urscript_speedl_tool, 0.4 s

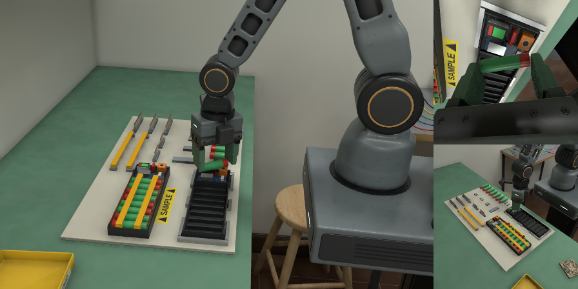R 19 481 883, 0 100 1, 90 0 43, 64. Base. Camera 559, 2 45 89, 100 -5 0

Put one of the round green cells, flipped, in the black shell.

speedl(in_tool([-0.046, -0.031, 0.035, -0.02, 0.00, 1.13]), a=5)
rq_move(109)
set_base([0.000, 0.000, 0.000])
